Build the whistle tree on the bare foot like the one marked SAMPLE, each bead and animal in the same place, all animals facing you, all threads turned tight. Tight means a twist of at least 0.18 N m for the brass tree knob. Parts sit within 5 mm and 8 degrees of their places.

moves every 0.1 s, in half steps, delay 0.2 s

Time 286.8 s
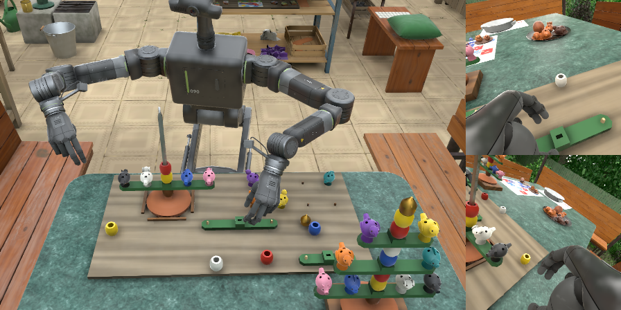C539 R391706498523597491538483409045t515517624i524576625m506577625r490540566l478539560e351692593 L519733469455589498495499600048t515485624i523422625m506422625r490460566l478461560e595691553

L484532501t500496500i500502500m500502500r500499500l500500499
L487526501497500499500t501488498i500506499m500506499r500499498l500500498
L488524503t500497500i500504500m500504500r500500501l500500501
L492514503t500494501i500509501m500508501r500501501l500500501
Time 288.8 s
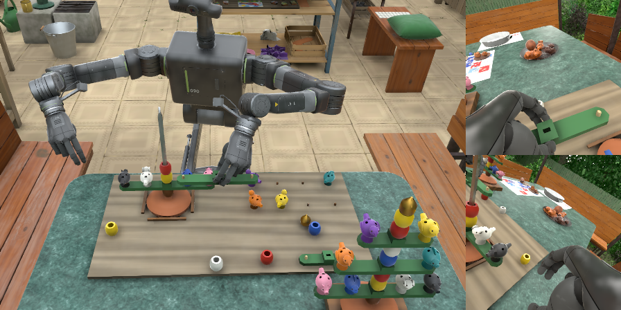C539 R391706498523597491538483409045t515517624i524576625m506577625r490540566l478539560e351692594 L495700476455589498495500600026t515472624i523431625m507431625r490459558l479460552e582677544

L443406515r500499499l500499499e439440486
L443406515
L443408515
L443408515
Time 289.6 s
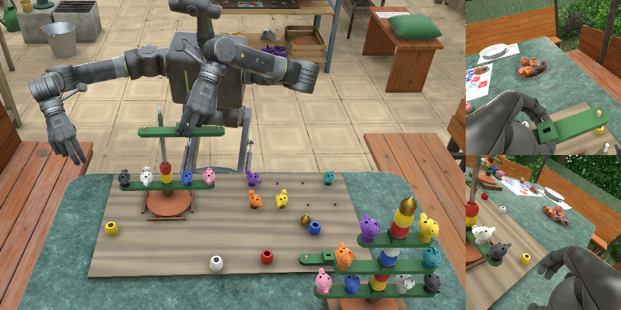C539 R390706498523597491538483409045t515517624i524576625m506577625r490540566l478539560e351692594 L471663481455589498495500600026t515472624i524431625m507431625r490458556l478458551e556655539

L475454532
L491476520
L500490507
hold
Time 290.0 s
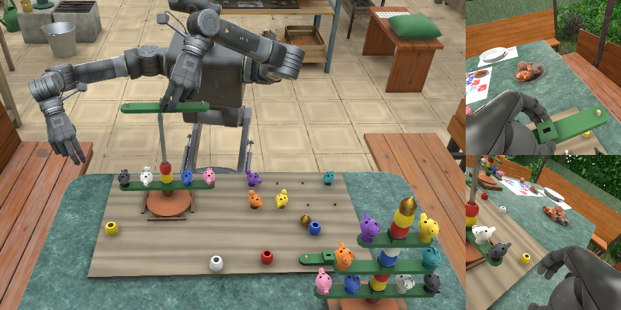C539 R390706498523597491538483409045t515517624i524576625m506577625r490540566l478539560e351692594 L462649487455589498494499600026t515472624i524431625m506431625r490457556l478458551e546646542

hold
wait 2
L504498502
hold
L506498501
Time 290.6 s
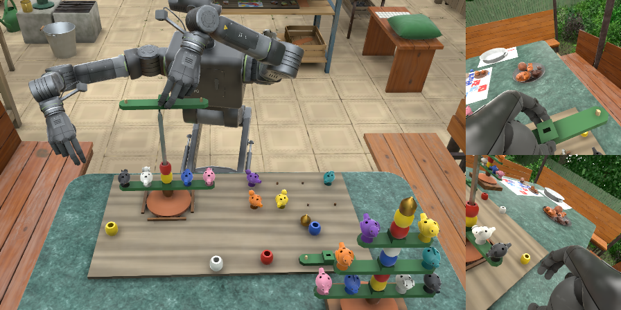C539 R390706498523597491538483409045t515517624i524576625m506577625r490540566l478539560e351692594 L462648488455589498494500600026t515472624i523431625m506431625r490457556l478458551e545645542

hold
L504498502
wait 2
L491502515497500499500
L480508529
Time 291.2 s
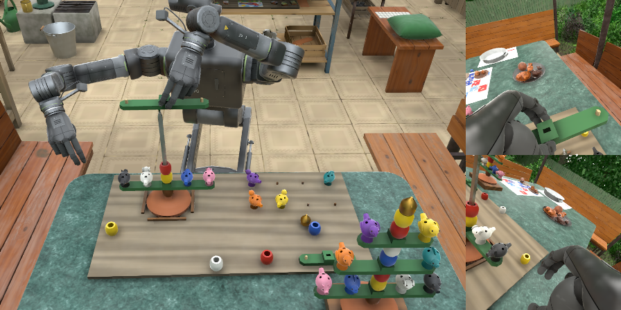C539 R390706498523597491538483409045t515517624i524576625m506577625r490540566l478539560e351692594 L462648488455589498494500600026t515472624i523431625m506431625r490457556l478458551e545645542

L477510531
L484508524498500501500
L492510514
L500512507
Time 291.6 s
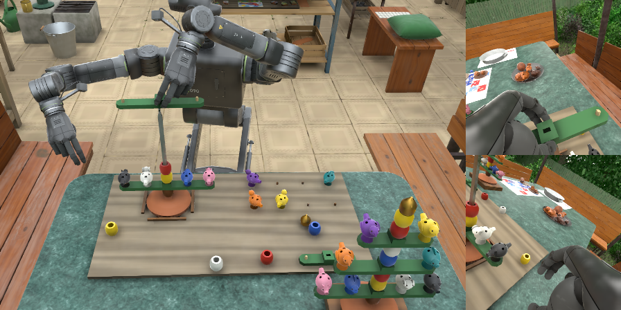C539 R390706498523597491538483409045t515517624i524576625m506577625r490540566l478539560e351692594 L458650492455589496494501600026t515472624i523431625m506431625r490457556l478458551e545645542

L502514503
L502512503
L501506502
hold
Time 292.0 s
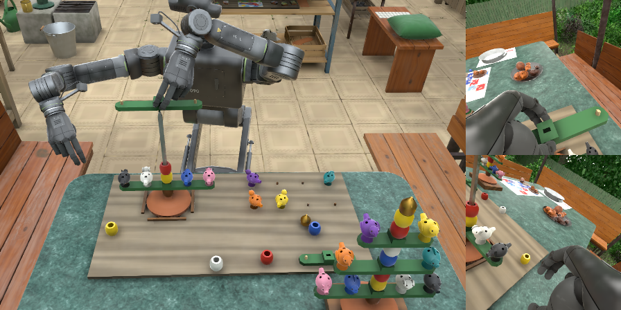C539 R390706498523597491538483409045t515517624i524576625m506577625r490540566l478539560e351692594 L457653494455589496494501600026t515472624i523431625m506431625r490457556l478458551e546646541

L504498502
hold
hold
L503512501
L503528501
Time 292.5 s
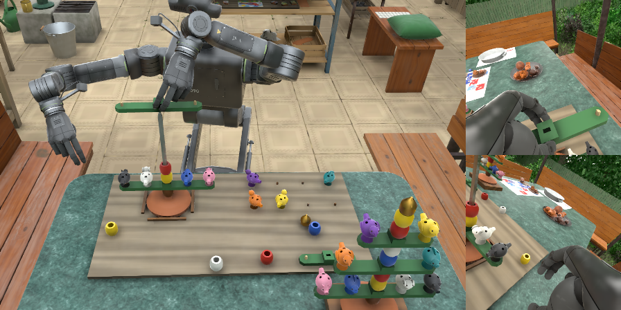C539 R390706498523597491538483409045t515517624i524576625m506577625r490540566l478539560e351692594 L457654494455589496494501600026t515472624i523431625m506431625r490457556l478458551e546647541

L504538502e513514494
L504538502
L502538503
L502546503
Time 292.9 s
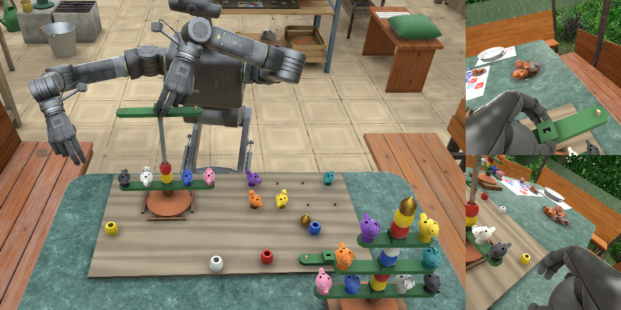C539 R390706498523597491538483409045t515517624i524576625m506577625r490540566l478539560e351692594 L457659494455589496494501600026t516472624i523431625m506431625r490457556l478458551e548649540

L504562502
L503578501
L503586501e515536486
L503588501e516536488
